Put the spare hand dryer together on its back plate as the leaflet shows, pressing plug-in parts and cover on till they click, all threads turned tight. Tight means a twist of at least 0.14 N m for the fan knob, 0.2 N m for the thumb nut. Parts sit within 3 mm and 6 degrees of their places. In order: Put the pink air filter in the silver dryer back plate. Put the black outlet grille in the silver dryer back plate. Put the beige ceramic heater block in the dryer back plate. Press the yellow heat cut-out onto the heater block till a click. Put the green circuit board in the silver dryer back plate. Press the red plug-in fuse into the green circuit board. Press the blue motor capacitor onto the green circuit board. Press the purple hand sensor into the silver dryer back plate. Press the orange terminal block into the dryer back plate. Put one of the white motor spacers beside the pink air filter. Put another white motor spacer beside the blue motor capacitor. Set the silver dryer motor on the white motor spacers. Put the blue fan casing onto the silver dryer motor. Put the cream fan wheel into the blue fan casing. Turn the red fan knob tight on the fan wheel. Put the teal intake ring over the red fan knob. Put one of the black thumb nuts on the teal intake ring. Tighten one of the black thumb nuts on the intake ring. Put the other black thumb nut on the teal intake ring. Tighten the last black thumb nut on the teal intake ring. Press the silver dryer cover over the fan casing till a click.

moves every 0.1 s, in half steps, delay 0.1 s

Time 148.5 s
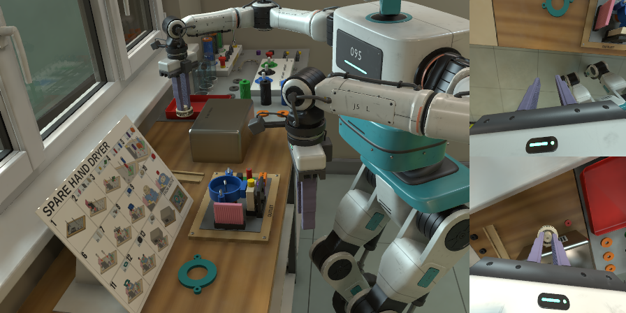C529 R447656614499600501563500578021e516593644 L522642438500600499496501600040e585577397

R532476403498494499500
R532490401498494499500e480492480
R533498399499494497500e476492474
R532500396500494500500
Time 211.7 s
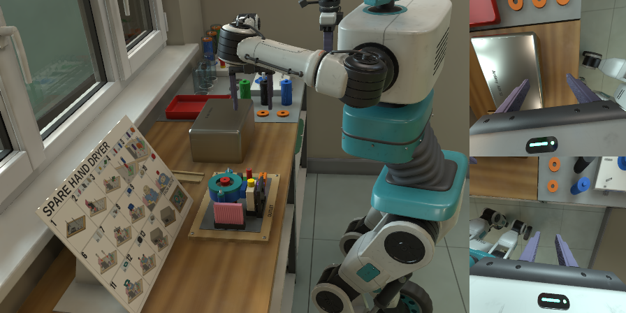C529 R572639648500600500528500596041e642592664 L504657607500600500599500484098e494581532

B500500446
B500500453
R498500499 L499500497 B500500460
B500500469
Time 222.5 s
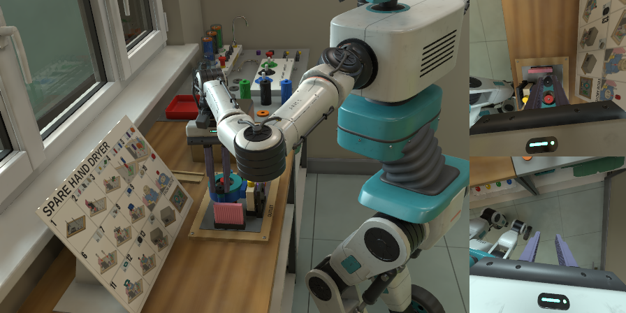C529 R600639651500600500550500587041e672592649 L477662497498599487401500512023e502602435

hold
hold
L500504500500500500511
hold
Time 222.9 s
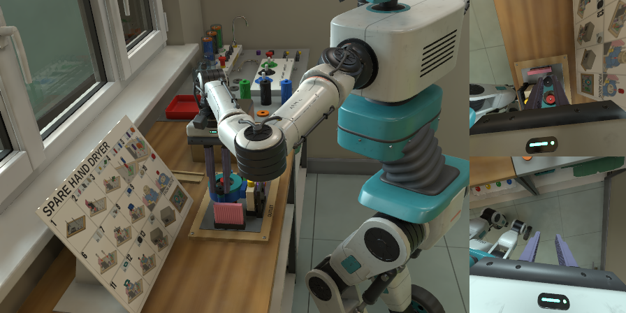C529 R600639651500600500550500587041e672592649 L477662497497599487402500519023e502602435

hold
hold
L500500500502500501500
L499498502507500499500
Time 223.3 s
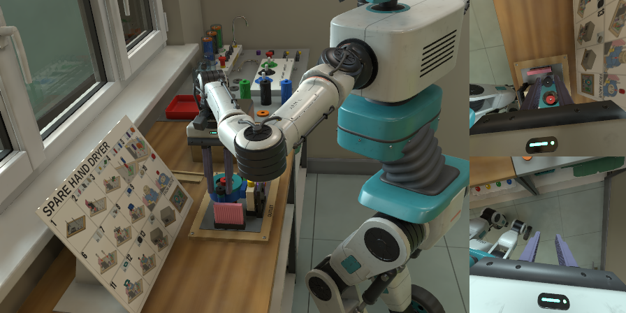C529 R600639651500600500550500587041e672592649 L477663497497599487402500519034e503602435

L498498504514500497500
L500500504519500497500e535526485
L501500503517500496500
L501500503510500498500
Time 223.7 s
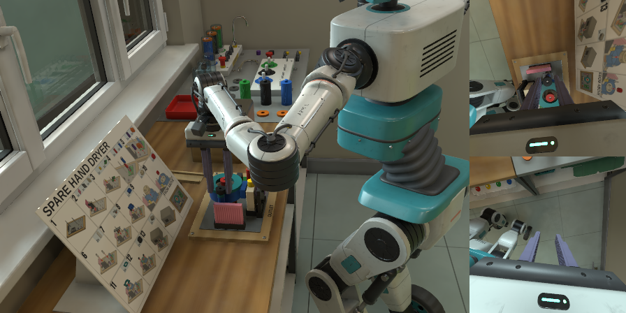C529 R600639651500600500550500587041e672592649 L477663498499600499402500519034e509607432

hold
hold
L500500500500500500480
hold
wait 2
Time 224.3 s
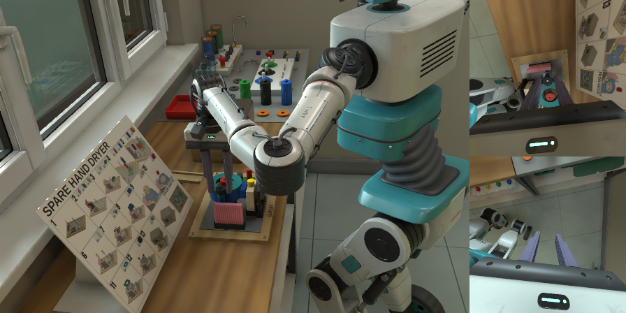C529 R600639651500600500550500587041e672592649 L477663498500600500402500519034e510607431

hold
L498500499
hold
L498502499
L498504499500504500500
L498504499500526500500
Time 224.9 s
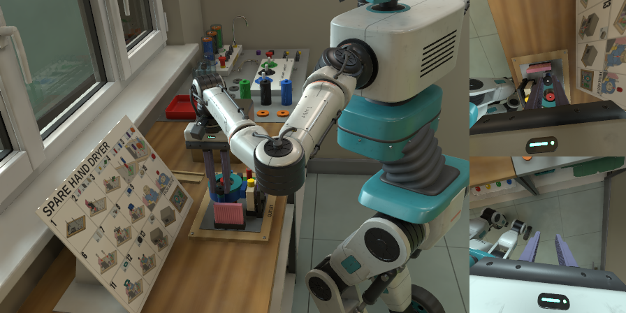C529 R600639651500600500550500587041e672592649 L477663498500600500402500519023e510607431

L498506499500554500500e499502502
L498506499500580500500
L498506499502598501500e503500499
L498506499502606501500
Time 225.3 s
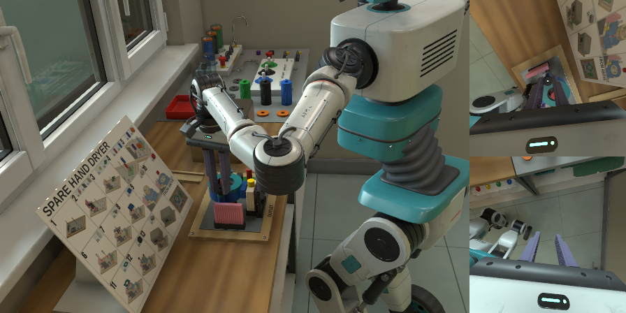C529 R600639651500600500550500587041e672592649 L477663498500600500421500561023e510607431

L498506499500608500500e501500498
L498506499500610500500
L498506499502610501500e503500499
L500506500502610501500
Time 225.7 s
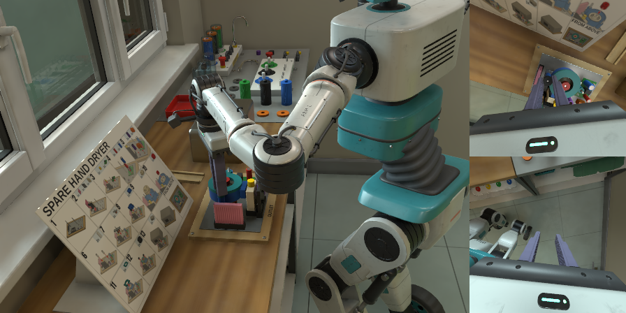C529 R600639651500600500550500587041e672592649 L477663498501600500490500599023e510606431

L500506500500608500500e497498501
L501506498500608500500
L501506498500610500500
L499506497500610500500e500498500
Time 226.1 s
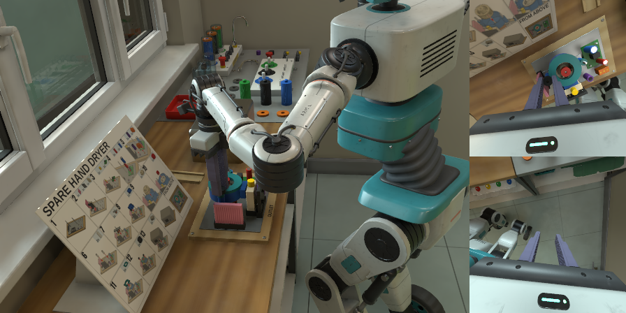C529 R600639651500600500550500587041e672592649 L477663498500600500565500576023e509605431

L499506497500608500500
L499506497500608500500e500500500
L499506497500610500500
L499506497500610500500
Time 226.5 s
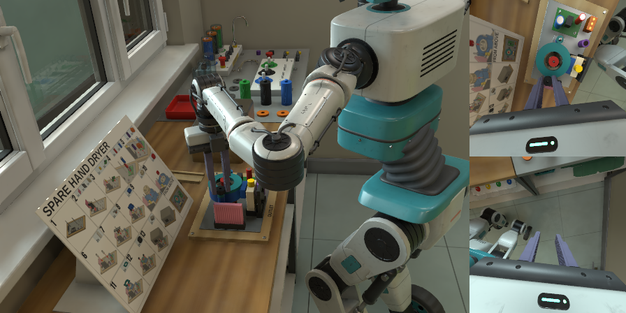C529 R600639651500600500550500587041e672592649 L477663498500600500600500504023e509604431

L499504497500608500500e499496502
L499504497500608500500
L498504499500610500500e500500500
L498506499500610500500
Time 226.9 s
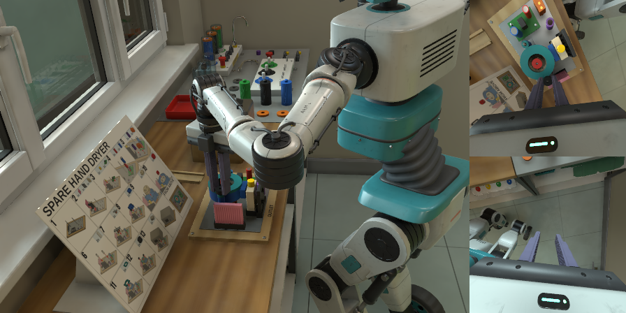C529 R600639651500600500550500587041e672592649 L477663498500600500571500430022e509604431

L498506499500608500500e500500500
L498506499500608500500
L498506499500610500500e503502497
L498506499500610500500
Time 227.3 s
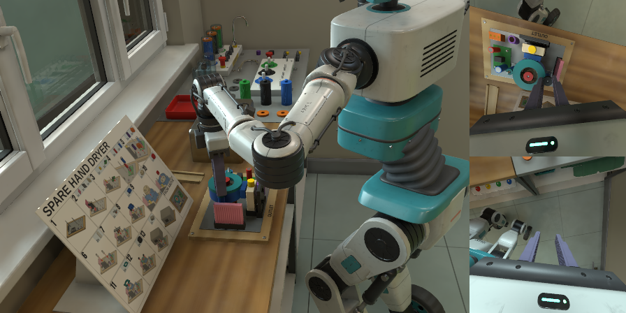C529 R600639651500600500550500587041e672592649 L477663498500600500498500400022e509603431

L498506499501606498500
L498506499501590498500e500500500
L498504499500568500500
L498504499500538500500
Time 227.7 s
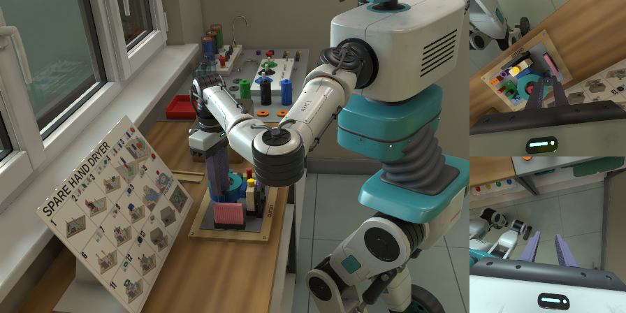C529 R600639651500600500550500587041e672592649 L477663498500600500432500426022e509603431

L498504499500514500500
hold
hold
L498504499500500500512
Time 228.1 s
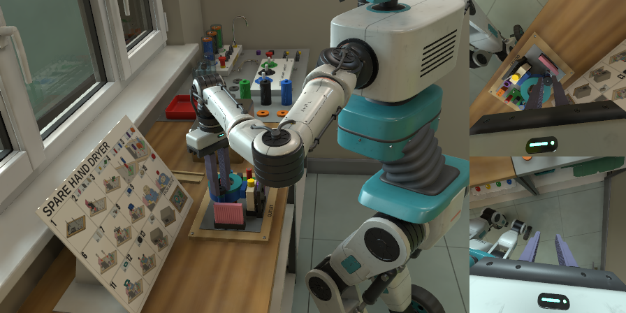C529 R600639651500600500550500587041e672592649 L477663498500600500425500434022e509603431

hold
hold
hold
L502502501500488500500
L502500501500464500500
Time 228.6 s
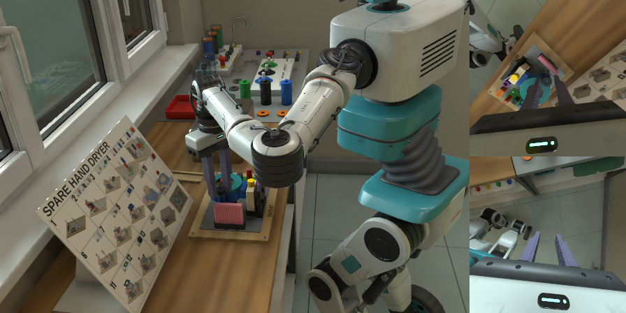C529 R600639651500600500550500587041e672592649 L477663498500600500425500433034e509603431

L500500500500436500500e503506497
L500500500500414500500
L500500500499402502500e499502502
L500500500499398502500
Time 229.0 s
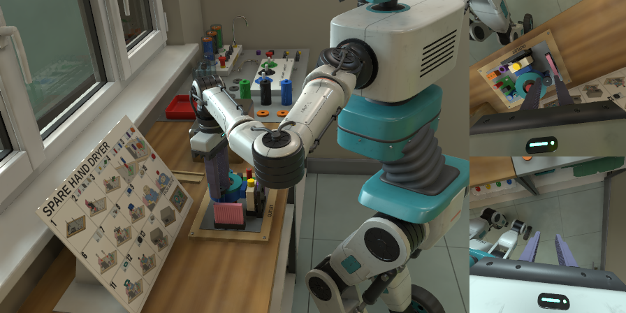C529 R600639651500600500550500587041e672592649 L477663498500600500469500405034e510603431

L500500500500398500500e499502502
L500500500500398500500
L500502500500398500500e498504504
L500500500498398499500
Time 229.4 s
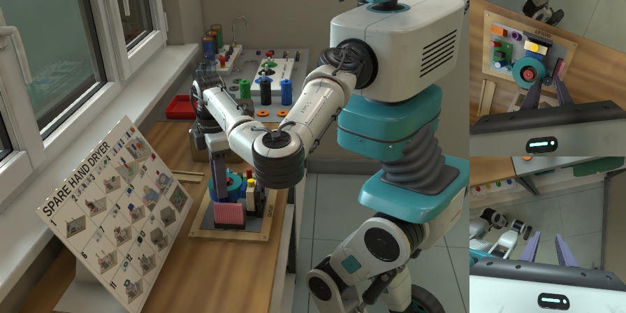C529 R600639651500600500550500587041e672592649 L477663498500600500545500411034e510604431

L500500500498398499500e497504501
L500500500500398500500
L500500500500398500500e503506499
L501500498500398500500
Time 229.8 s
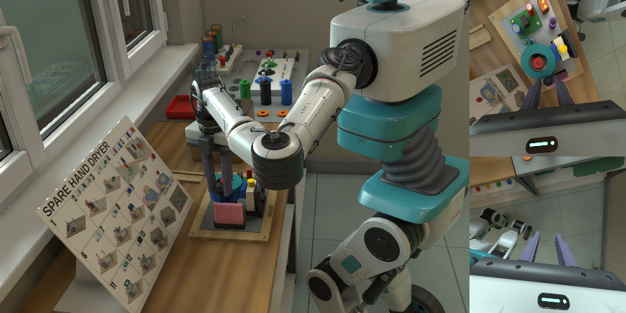C529 R600639651500600500550500587041e672592649 L477663498500600500595500468034e510604431

L500500500500398500500e502506501
L500500500498398499500
L500500500498398499500e497502503
L500500500500398500500
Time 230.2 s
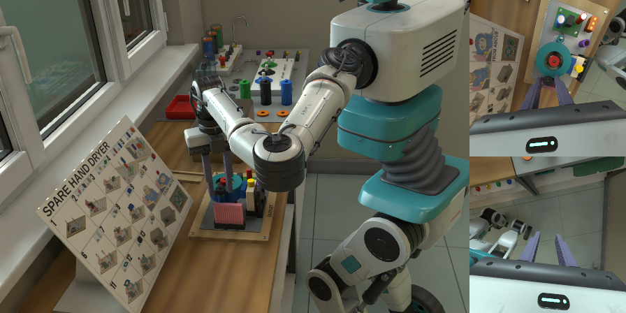C529 R600639651500600500550500587041e672592649 L477664498501600500590500543034e510605431

L500500500500398500500e502506501
L500500500500398500500
L499500502500398500500e498504504
L500500500498398499500
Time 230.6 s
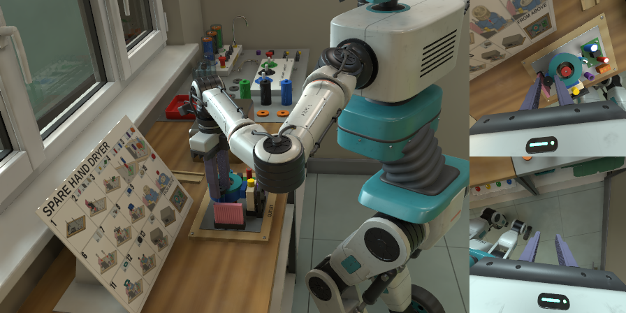C529 R600639651500600500550500587041e672592649 L477663498500600500534500594034e510606431

L500500500498398499500e500506500
L500500500500398500500
L500500500500398500500e502506501
L500502500500398500500
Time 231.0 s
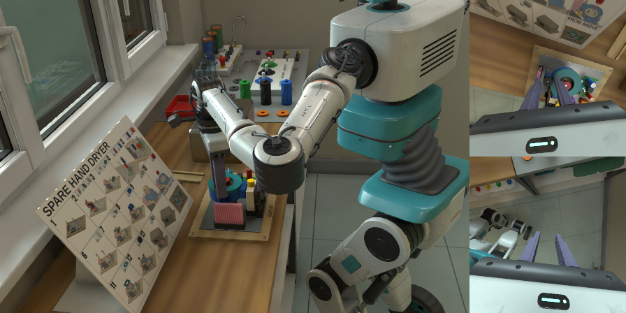C529 R600639651500600500550500587041e672592649 L477663498500600500458500591034e510607431

L500500500499398502500e503504499
L500500500498398499500
L500500500500408500500e499504502
L500500500500426500500
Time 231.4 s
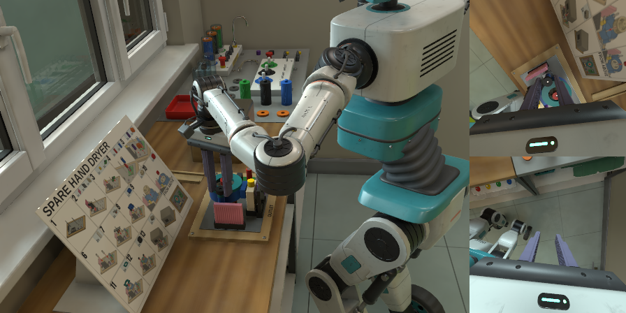C529 R600639651500600500550500587041e672592649 L477664498500600500410500544034e510607431

L502500501500450500500
L500500500500478500500
hold
hold
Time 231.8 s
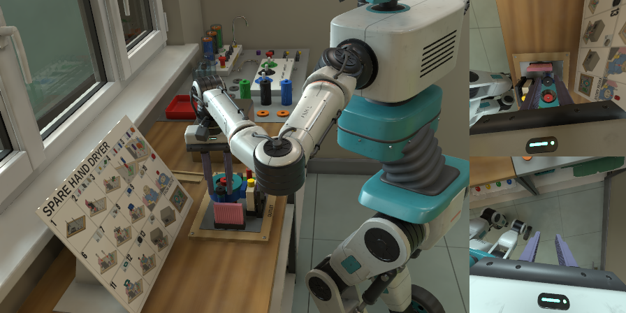C529 R600639651500600500550500587041e672592649 L477664498500600500400500507034e510607431

L500500500500500500480
hold
hold
hold
hold
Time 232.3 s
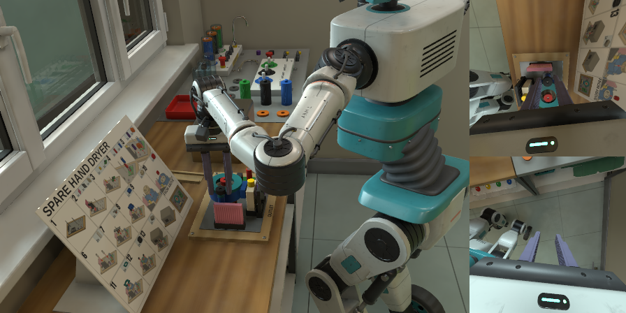C529 R600639651500600500550500587041e672592649 L477664498500600500400500507023e510607431

hold
L499500502500514500500
L499500502500538500490e500506500
L500500500502564501500
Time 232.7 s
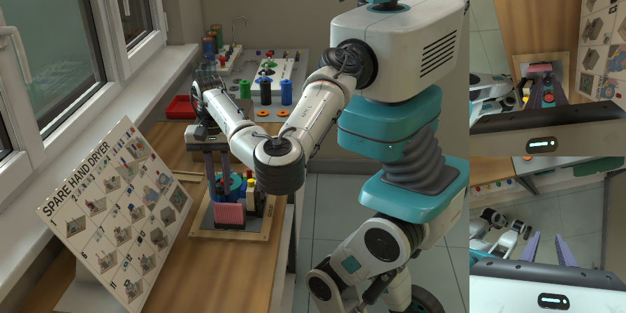C529 R600639651500600500550500587041e672592649 L477664498500600500402500520022e510607431

L500500500502586501500
L500500500500600500500e497496501
L500500500500604500500
L500500500500602500500e501500498
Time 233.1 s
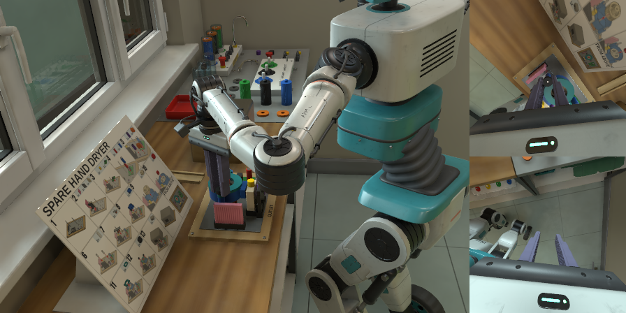C529 R600639651500600500550500587041e672592649 L477664498500600500439500579022e510606431

L500500500500602500500
L500500500501604498500e498496499
L500500500503604499500
L500500500502602501500e503500499
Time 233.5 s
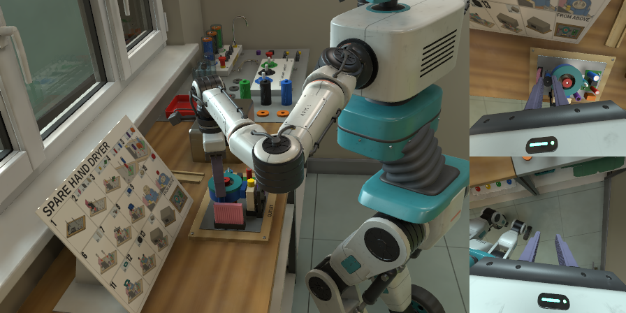C529 R600639651500600500550500587041e672592649 L477664498500600500513500599022e510605431

L501500498500602500500
L501500498500604500500e503502497
L501500498503604499500
L501500498501602498500
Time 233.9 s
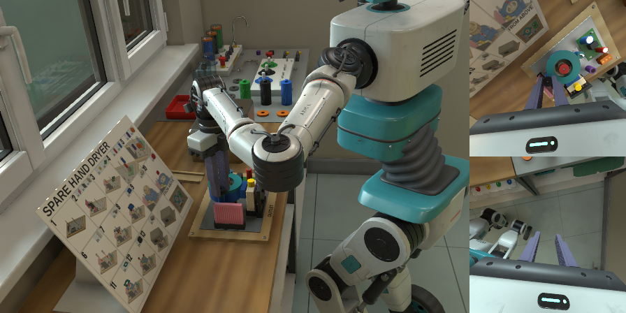C529 R600639651500600500550500587041e672592649 L477664498500600500573500569022e509605431

L499500497500602500500e501500498
L499500497500602500500
L499500497501604498500e501498498
L499500497501604498500
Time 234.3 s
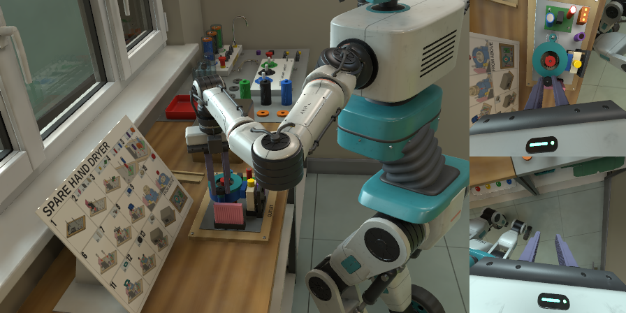C529 R600639651500600500550500587041e672592649 L477664499500600500599500488022e509604431

L499500497501602498500e500500500
L499500497500602500500
L499500497500602500500e503502497
L497500497501604498500
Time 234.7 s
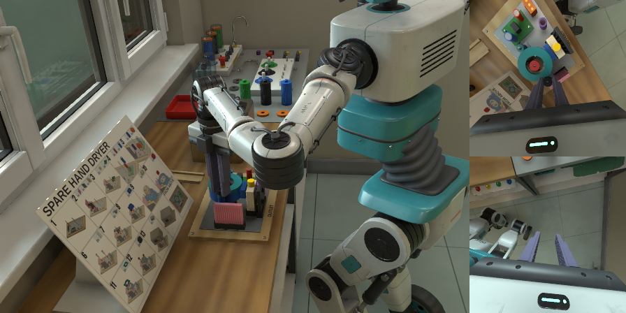C529 R600639651500600500550500587041e672592649 L478664498500600500562500422022e510604431

L496500498501604498500
L496502498500602500500e501500498
L496502498500602500500
L496502498500602500500
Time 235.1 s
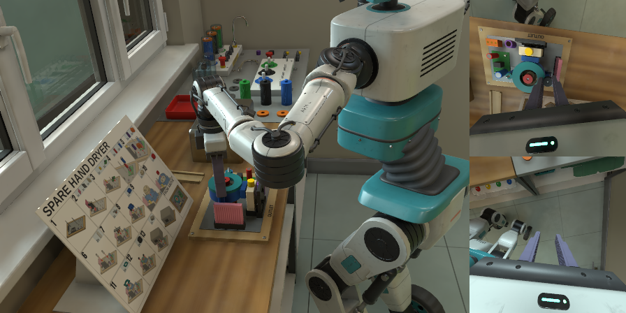C529 R600639651500600500550500587041e672592649 L478664498500600500498500400022e510603431

L496502498502602501500e502498501
L498502499502594501500
L498502499502576501500e505504498
L498500499502550501500
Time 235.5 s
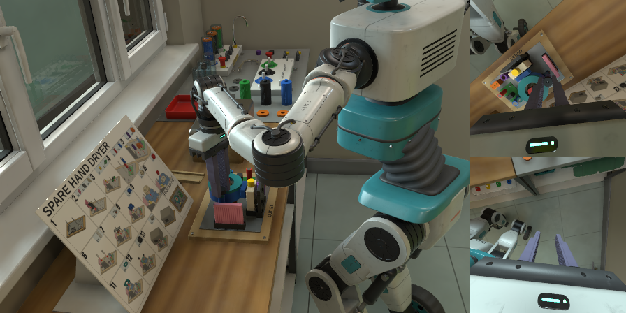C529 R600639651500600500550500587041e672592649 L478664498500600499432499426022e510602431

L497500501502522501500
hold
hold
L498500499500500500512
hold
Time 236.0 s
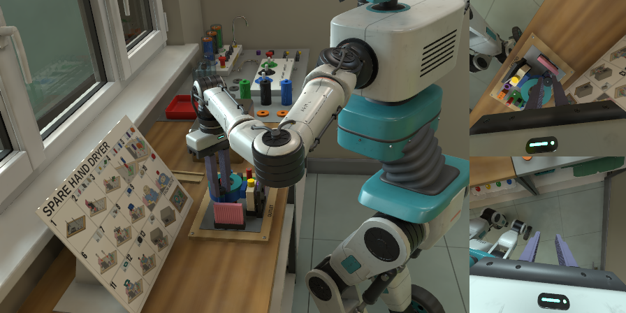C529 R600639651500600500550500587041e672592649 L478664498500600499421499438022e510602431

hold
hold
L499500502500496500500
L500500500500474500500
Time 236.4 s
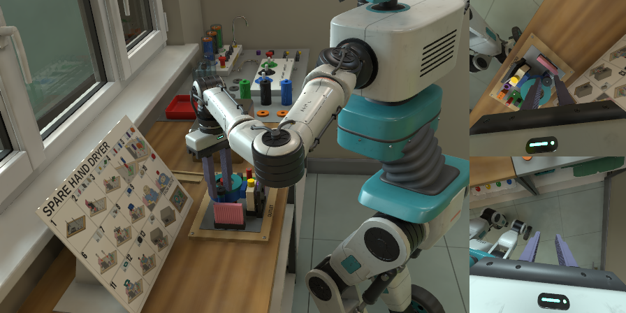C529 R600639651500600500550500587041e672592649 L477664498499600500422499437034e509602431

L500500500500448500500
L500500500500424500500e499506502
L500500500500408500500
L500500500500400500500e503508499
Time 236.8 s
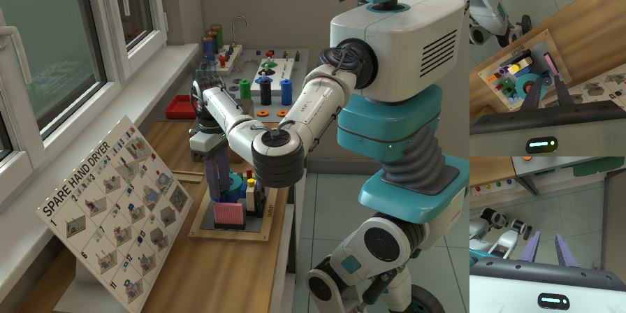C529 R600639651500600500550500587041e672592649 L477664498500600500456500410034e509603431

L502500501500398500500
L500500500500398500500
L500500500498398499500e497504501
L500500500498398499500
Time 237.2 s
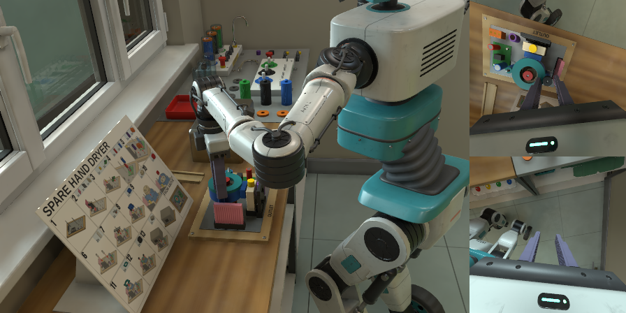C529 R600639651500600500550500587041e672592649 L477664498500600500531500405034e510603431

L500500500499398502500
L500500500499398502500e503506499
L500498500500398500500
L500500500498398499500
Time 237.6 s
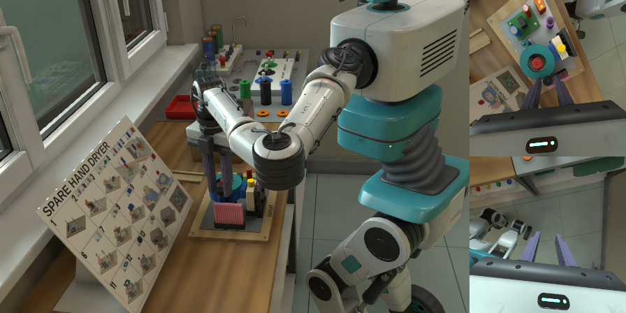C529 R600639651500600500550500587041e672592649 L477664498500600500593500463034e510604431

L500500500498398499500e497504501
L500500500500398500500
L500500500500398500500
L500500500500398500500e503506499
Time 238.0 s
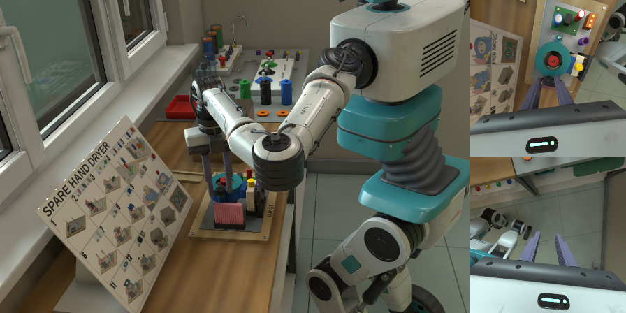C529 R600639651500600500550500587041e672592649 L477664498500600500592500539034e510604431

L500500500500398500500
L500500500500398500500e503504499
L500500500498398499500
L500500500498398499500e497504503
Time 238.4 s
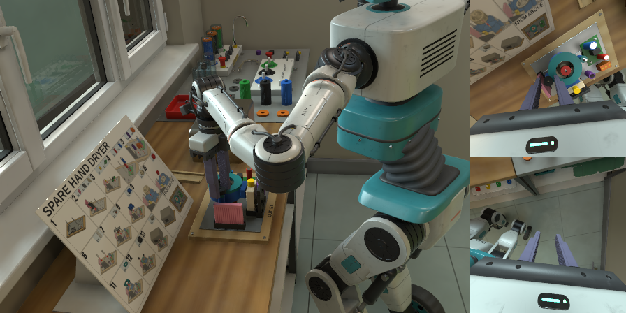C529 R600639651500600500550500587041e672592649 L477664498500600500538500592034e510605431

L500500500500398500500
L500500500500398500500e505510498
L502500501500398500500
L500500500500398500500
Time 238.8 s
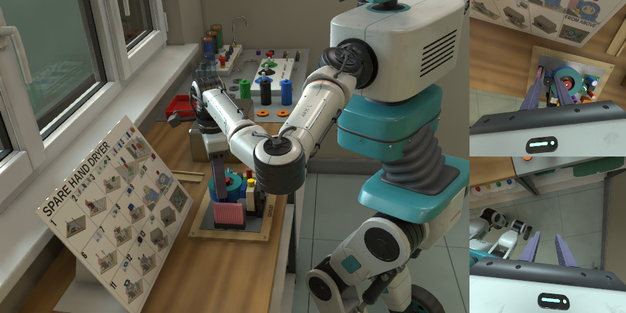C529 R600639651500600500550500587041e672592649 L477664498500600500463500593034e510606431

L500500500500398500500e503504499
L500500500500398500500
L500500500498402499500e497506503
L500500500498416499500
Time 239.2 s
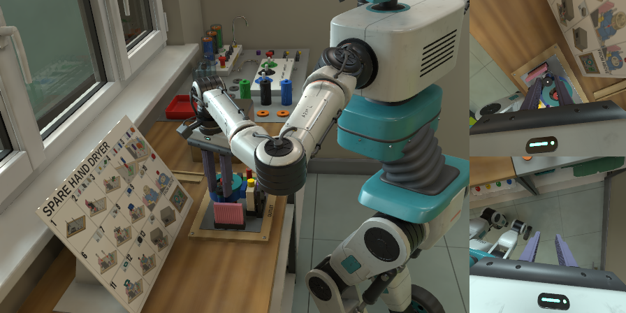C529 R600639651500600500550500587041e672592649 L477664498500600500409500541034e510607431

L499500502500436500500
L500500500500464500500
hold
L500500500
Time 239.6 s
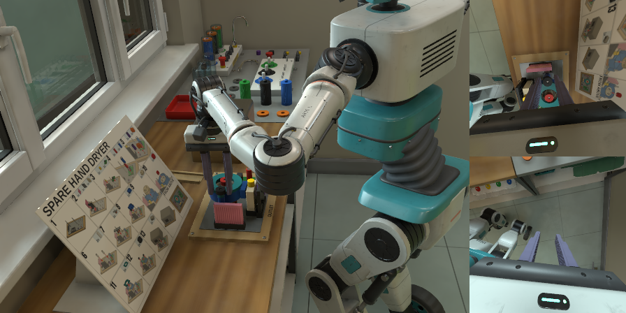C529 R600639651500600500550500587041e672592649 L477664498500600500401500511034e510607431

L500500500500500500480
hold
hold
hold
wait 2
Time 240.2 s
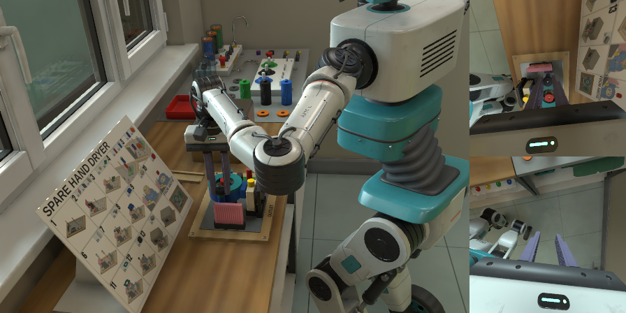C529 R600639651500600500550500587041e672592649 L477664498500600500401500511022e510607431

L499500502499506502500
L499500502501526503500e501506503
L499500502502550501500
L500500500502576501500
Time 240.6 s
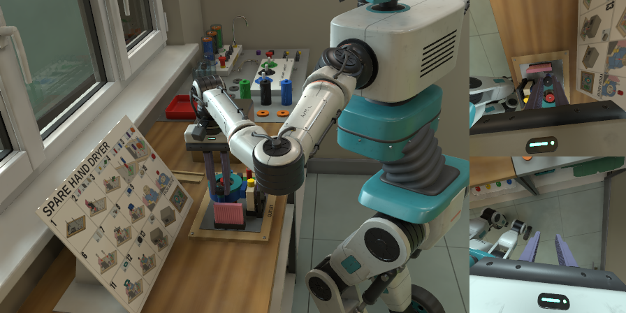C529 R600639651500600500550500587041e672592649 L477664498500600500403500525022e510607431

L500500500502594501500e502498501
L500500500500600500500
L500500500501600498500e501502498
L500500500501602498500
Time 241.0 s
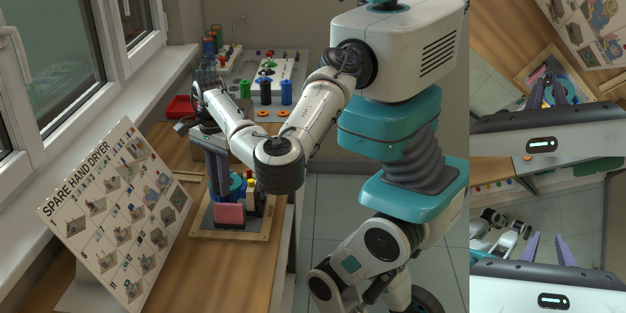C529 R600639651500600500550500587041e672592649 L477664498500600500442500581022e510606431

L500500500501602498500
L500500500501602498500e502500496
L500500500501602498500
L500500500500602500500
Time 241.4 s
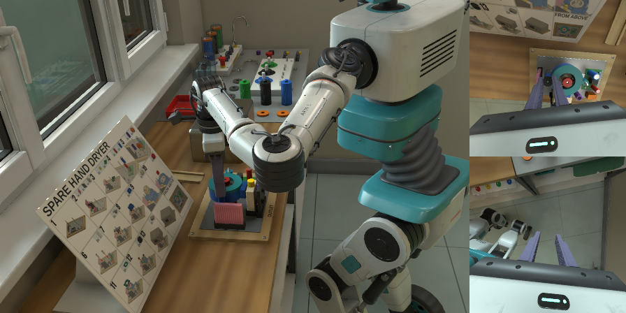C529 R600639651500600500550500587041e672592649 L477664498500600500516500599022e509605431

L501500498502602501500e502498501
L501500498503602499500
L501500498501602498500e500502500
L501500498500602500500
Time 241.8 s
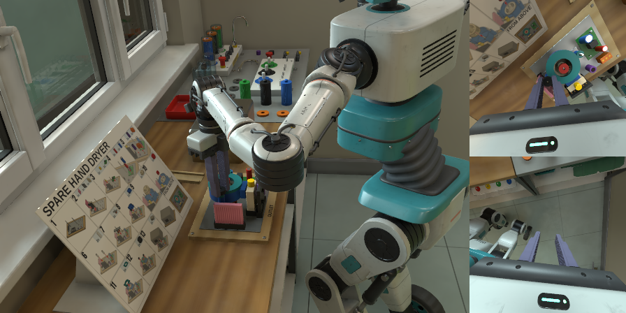C529 R600639651500600500550500587041e672592649 L477664498500600500580500560022e509605431

L499500497501602498500e500500500
L499500497501602498500
L499500497500602500500
L499502497500602500500e500498500
